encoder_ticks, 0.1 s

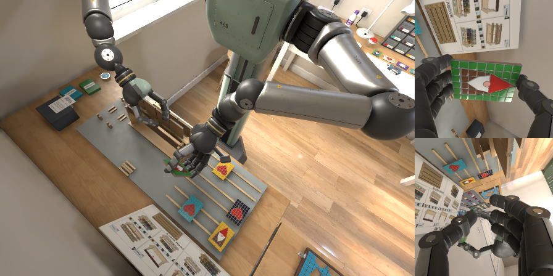R joints 98 49 -107 109 -29 24 -2, 521 -22 1168, 0 79 -62, -96 18 23, 17, tips 0 -19 145, 23 17 146, 0 17 146, -23 17 146. L joints 101 47 -108 126 -53 -48 -40, 609 146 1168, 79 -12 -60, 57 -23 79, 83, tips 0 52 145, 23 -48 147, 0 -48 146, -23 -48 147. Torso joints 883. Base. Camera 776 296 1742, -45 -23 -86, -60 79 11
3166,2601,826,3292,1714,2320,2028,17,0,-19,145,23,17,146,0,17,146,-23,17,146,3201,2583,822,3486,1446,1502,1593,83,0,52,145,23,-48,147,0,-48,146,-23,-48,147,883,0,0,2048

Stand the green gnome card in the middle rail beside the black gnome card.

3129,2499,857,3125,1713,2458,2075,17,0,-19,144,23,17,146,0,17,146,-23,17,146,3197,2584,820,3486,1452,1500,1588,68,0,19,141,23,-30,145,0,-31,145,-23,-30,145,886,0,0,2048
